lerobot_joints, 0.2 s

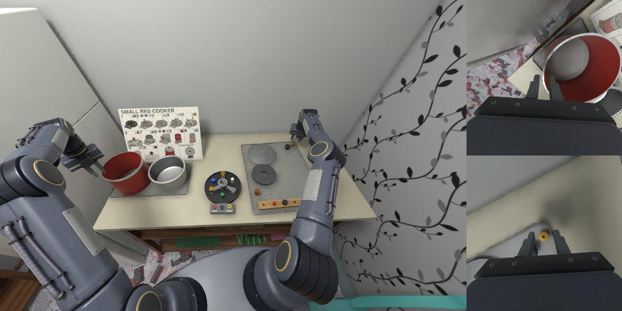R joints 35 66 24 24 -43 64 9, 663 -580 862, 28 -18 -94, -53 -85 0, 38. L joints 10 45 -19 51 -6 78 12, 578 437 966, -1 0 -100, 55 -83 0, 18. Torso joints 491. Base. Head -14 47. Camera 51 -20 1505, 66 -17 -74, -25 -97 0
{"right_j1.pos": 34.8, "right_j2.pos": 65.9, "right_j3.pos": 24.2, "right_j4.pos": 24.4, "right_j5.pos": -43.0, "right_j6.pos": 63.6, "right_j7.pos": 8.8, "right_grip.pos": 35, "left_j1.pos": 10.2, "left_j2.pos": 44.6, "left_j3.pos": -18.5, "left_j4.pos": 50.9, "left_j5.pos": -5.7, "left_j6.pos": 78.5, "left_j7.pos": 11.7, "left_grip.pos": 17, "t1.pos": 491.5, "forward.pos": 0.0, "left.pos": 0.0, "turn_left.pos": 0.0, "pan.pos": -14.4, "tilt.pos": 47.3}

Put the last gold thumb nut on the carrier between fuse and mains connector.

{"right_j1.pos": 35.3, "right_j2.pos": 65.4, "right_j3.pos": 23.8, "right_j4.pos": 27.6, "right_j5.pos": -43.2, "right_j6.pos": 61.5, "right_j7.pos": 10.3, "right_grip.pos": 35, "left_j1.pos": 10.2, "left_j2.pos": 44.6, "left_j3.pos": -18.5, "left_j4.pos": 50.9, "left_j5.pos": -5.7, "left_j6.pos": 78.5, "left_j7.pos": 11.7, "left_grip.pos": 17, "t1.pos": 491.5, "forward.pos": 0.0, "left.pos": 0.1, "turn_left.pos": 0.0, "pan.pos": -14.4, "tilt.pos": 47.3}
